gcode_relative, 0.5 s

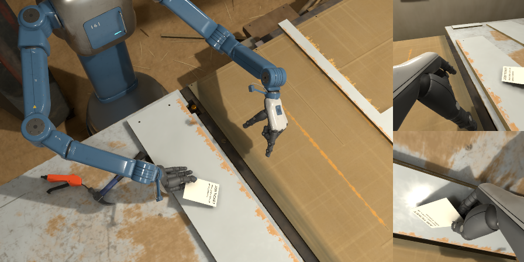R 890 -14 86, 26 89 -37, -19 -33 -92, 0, tips 22 57 176, 30 74 177, 6 75 177, -18 72 173, -39 74 155. L 910 312 160, 0 -54 -84, -100 0 1, 99, tips 22 15 175, 21 -148 176, 8 -62 106, -14 -57 94, -30 -55 85. Camera 1475 -268 1768, -41 21 -89, 53 85 -5

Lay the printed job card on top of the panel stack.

T1 G91 G1 X0.2 Y-1.1 Z0.4
T1 M100 (thumb) -0.5 -6.2 2.8
T1 M100 (index) 0.5 3.1 1.5
T1 M100 (middle) -0.2 1.8 1.3
T2 G91 G1 X0.0 Y0.0 Z0.0 A0.0 B0.0 C0.0 S98.9
